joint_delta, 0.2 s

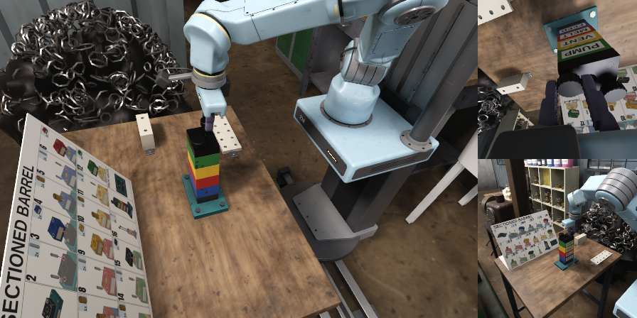R joints -55 45 -70 103 28 74 132, 552 86 230, 7 -1 -100, 9 100 0, 28. Torso joints 539. Base. Camera 707 621 667, -29 -63 -72, -93 35 7

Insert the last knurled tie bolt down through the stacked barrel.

R460568413504532568727491 B500500500
